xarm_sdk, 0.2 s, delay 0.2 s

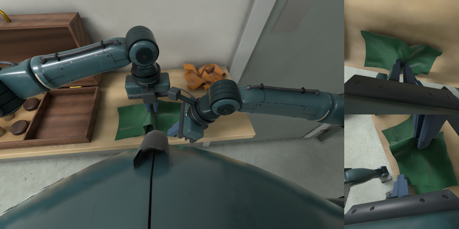R 337 -27 873, 10 53 -84, 98 -20 0, 0. L 407 29 911, 0 0 -100, 1 -100 0, 10. Base. Head -5 55. Camera 101 -6 1306, 57 -5 -82, -9 -100 0
right.set_servo_cartesian([336.9, -27.3, 872.5, -179.8, -32.7, 78.6])
right.set_gripper_position(0)
left.set_servo_cartesian([406.9, 29.1, 911.1, -179.8, -0.1, 0.7])
left.set_gripper_position(75)
base.move(0.0, 0.0, 0.0)
head.move(-5.1, 55.0)

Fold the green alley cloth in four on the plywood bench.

right.set_servo_cartesian([338.5, -27.4, 868.6, -179.8, -32.7, 78.6])
left.set_gripper_position(44)
